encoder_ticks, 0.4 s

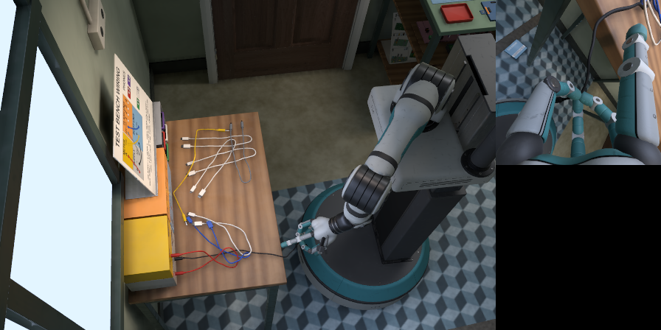R joints -50 86 116 38 -62 110, 387 184 733, 71 1 -71, 1 -100 0, 0, tips 0 -6 134, 100 -32 140, 5 4 135, -6 6 134, -89 -29 145. Torso joints 849. Base. Camera 628 781 2360, -5 -49 -87, -99 11 0
1475,3031,3373,2476,1345,3298,0,0,-6,134,100,-32,140,5,4,135,-6,6,134,-89,-29,145,849,0,0,2048

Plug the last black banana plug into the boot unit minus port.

1475,3031,3373,2476,1346,3297,23,0,-22,133,111,-36,131,13,18,135,-12,16,132,-108,-35,134,849,0,0,2048
